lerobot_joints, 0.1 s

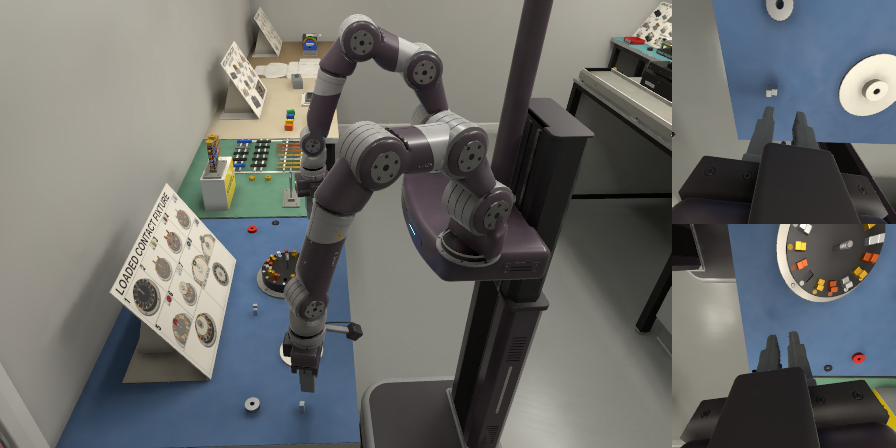R joints -2 19 34 110 1 17 -100, 377 -173 142, 1 1 -100, 98 19 1, 14. L joints 24 31 41 89 1 18 -35, 394 337 78, 0 -1 -100, -17 -99 1, 26. Torso joints 833. Base. Camera 374 963 877, -4 -83 -56, -100 5 0
{"right_j1.pos": -2.4, "right_j2.pos": 19.1, "right_j3.pos": 33.6, "right_j4.pos": 109.9, "right_j5.pos": 1.2, "right_j6.pos": 16.8, "right_j7.pos": -99.7, "right_grip.pos": 15, "left_j1.pos": 24.2, "left_j2.pos": 31.3, "left_j3.pos": 40.7, "left_j4.pos": 89.4, "left_j5.pos": 1.4, "left_j6.pos": 18.5, "left_j7.pos": -35.1, "left_grip.pos": 28, "t1.pos": 832.6, "forward.pos": 0.0, "left.pos": 0.0, "turn_left.pos": 0.0}

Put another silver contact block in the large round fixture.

{"right_j1.pos": 5.7, "right_j2.pos": 14.7, "right_j3.pos": 37.6, "right_j4.pos": 117.6, "right_j5.pos": -0.2, "right_j6.pos": 10.1, "right_j7.pos": -106.4, "right_grip.pos": 15, "left_j1.pos": 25.8, "left_j2.pos": 36.2, "left_j3.pos": 39.1, "left_j4.pos": 84.3, "left_j5.pos": 0.0, "left_j6.pos": 19.8, "left_j7.pos": -29.4, "left_grip.pos": 28, "t1.pos": 832.6, "forward.pos": 0.0, "left.pos": 0.0, "turn_left.pos": 0.0}
